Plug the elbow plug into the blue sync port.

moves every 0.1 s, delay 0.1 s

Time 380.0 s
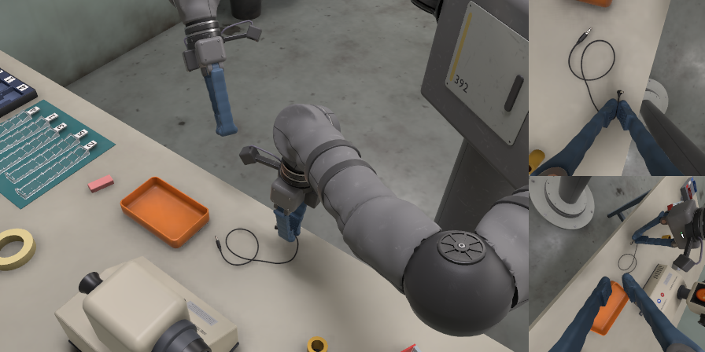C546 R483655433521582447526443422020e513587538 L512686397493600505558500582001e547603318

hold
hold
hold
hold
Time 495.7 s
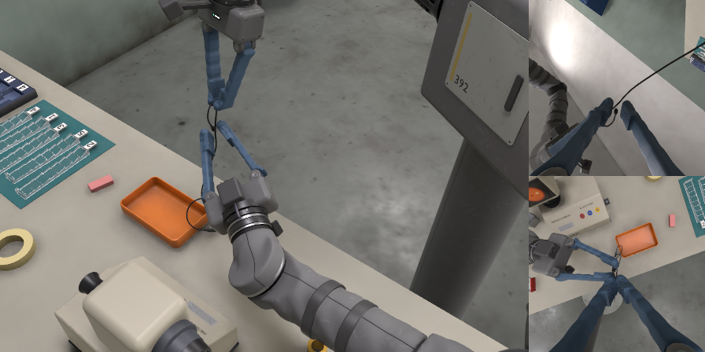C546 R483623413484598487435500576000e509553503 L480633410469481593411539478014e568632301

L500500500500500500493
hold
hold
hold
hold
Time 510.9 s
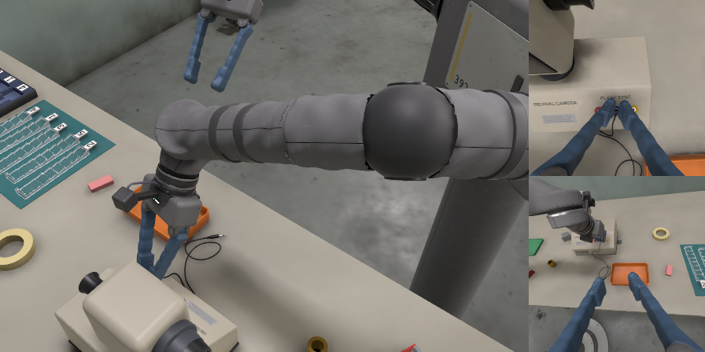C546 R473630437466567434411500546040e531591556 L453674364468586461434510575006e537582349

L500499500500500500503
L500500499
hold
hold
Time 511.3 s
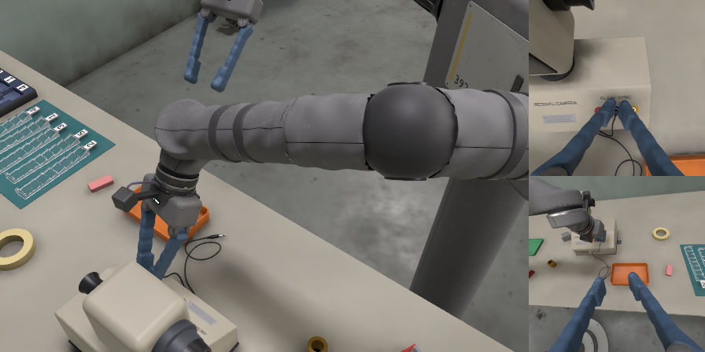C546 R473630437466567434411500546040e531591556 L453674364468586461434510575008e537582348

L500500500
L501499501
L501497502
L502496502
L502495503
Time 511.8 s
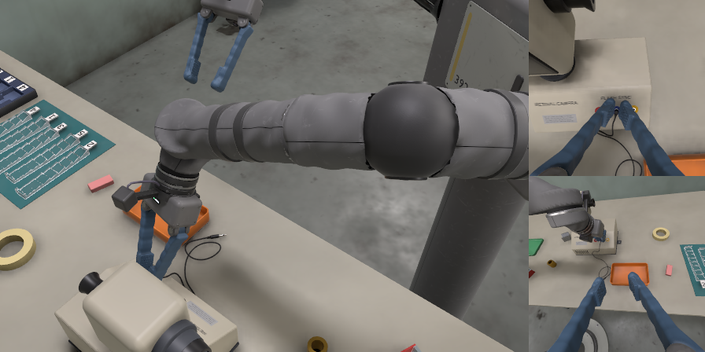C546 R473630437466567434411500546040e531591556 L453674364468586461434510575008e537582348

hold
hold
hold
L500500500500500500492
hold
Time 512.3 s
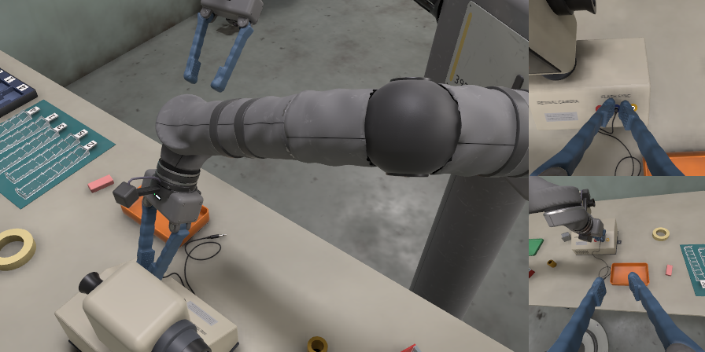C546 R473630437466567434411500546040e531591556 L453673365468586461434510575008e537581349

hold
hold
hold
hold
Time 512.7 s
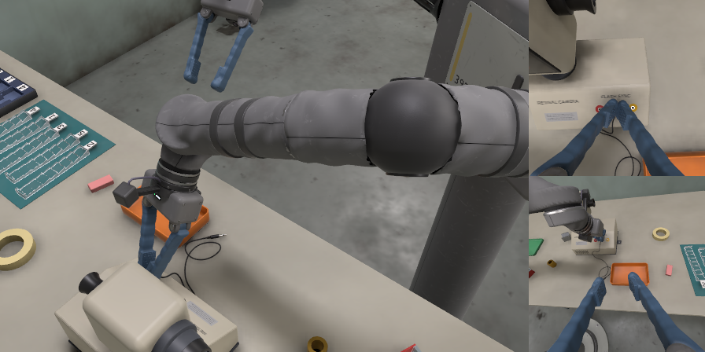C546 R473630437466567434411500546040e531591556 L453673365468586461434510575000e537581349

hold
L499502499
L499503498
L498505498
L499505498
L499505497
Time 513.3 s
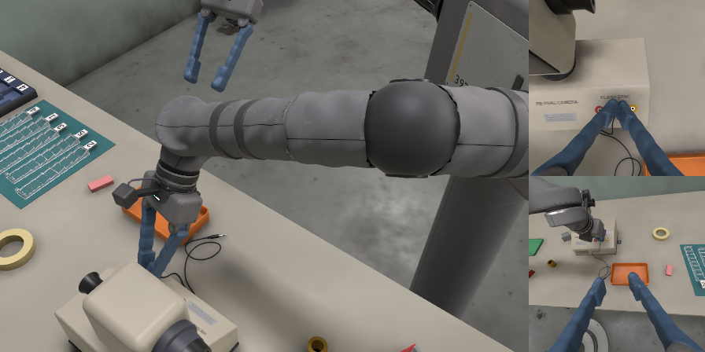C546 R474630437466567434411500546040e531591556 L453673365468586461434510575000e537582349

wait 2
L500502499
L501499500500500500510
L501499500500500500508
hold
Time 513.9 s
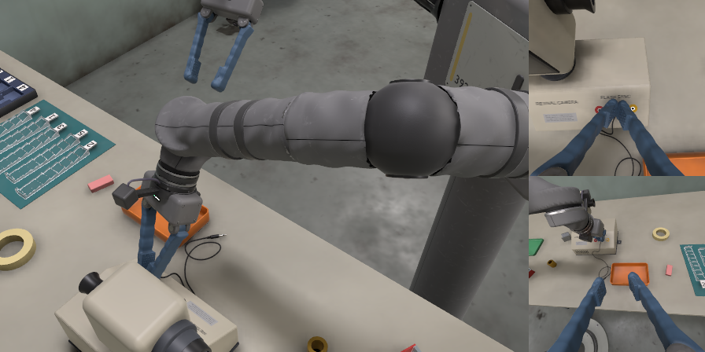C546 R473630437466567434411500546040e531591556 L453673365468586461434510575000e537581348

hold
hold
hold
hold
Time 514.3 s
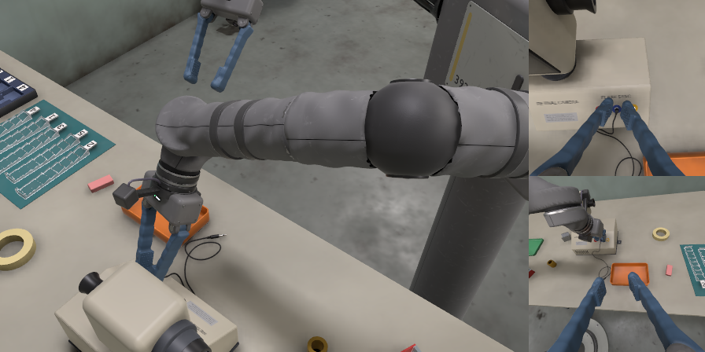C546 R473630437466567434411500546040e531591556 L453673365468586461434510575014e537581348

L499502499
L498505498
hold
hold
hold
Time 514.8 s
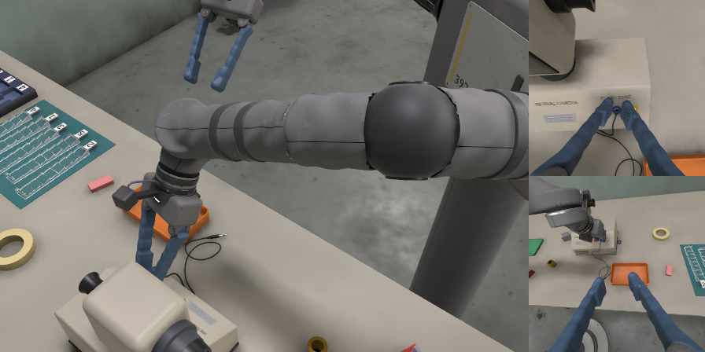C546 R473630437466567434411500546040e531591556 L453674364468586461434510575014e537582348

L500501500500500500493
hold
hold
hold
hold
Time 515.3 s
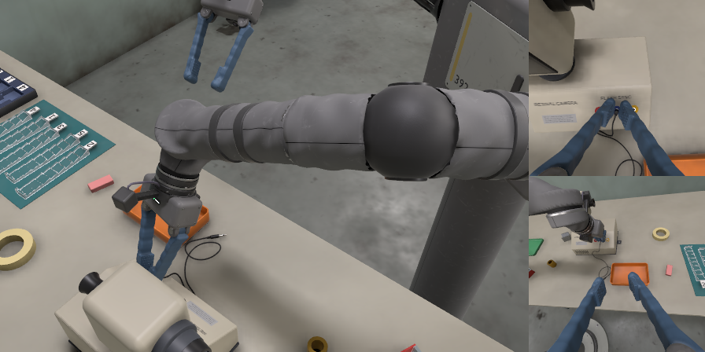C546 R473630437466567434411500546040e531591556 L453674364468586461435510575006e537582348

hold
L500500500
L500499500
hold
L500498500
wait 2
L500499500
L500500500500500500510
hold
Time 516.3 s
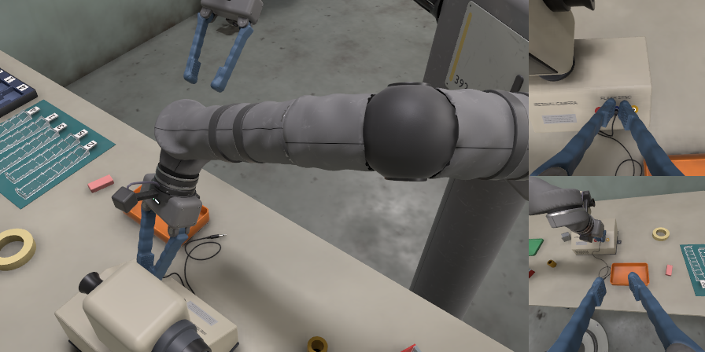C546 R473630437466567434411500546040e531591556 L453674364468586461435510575006e537582348

hold
L500500500
L500499500
L503494503
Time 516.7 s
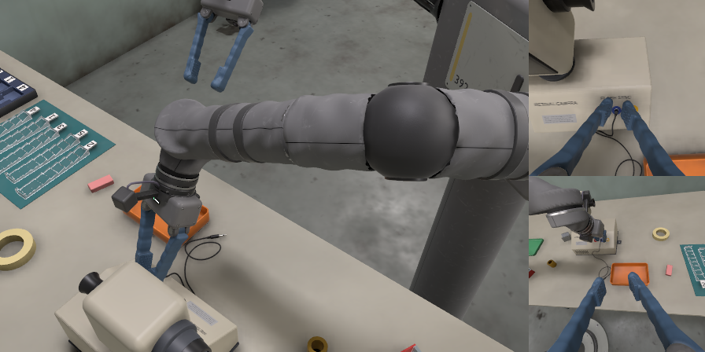C546 R473630437466567434411500546040e531591556 L453674364468586461435510575016e537582348

L506487506
L510481508499500502500
L515477509497500503540
L520473509495500505540
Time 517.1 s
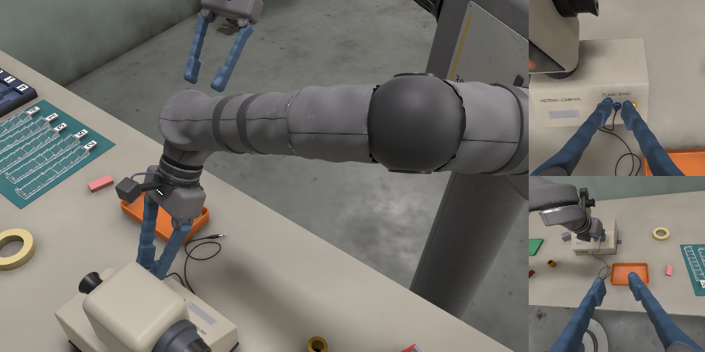C546 R473630437466567434411500546040e531591556 L455670366467586460434509575016e538580348

L526471509494501507540
L530469508492501508540
L532470507492501509540
L524478506494501506525
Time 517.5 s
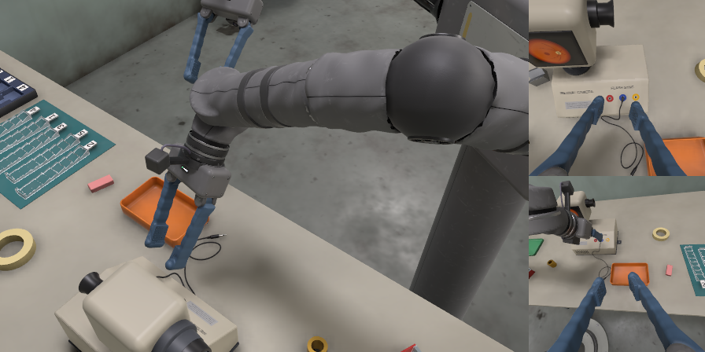C546 R473630437466567434411500546040e531591556 L463661368460580455434509575055e541569348

L514487504
L506495501
hold
hold
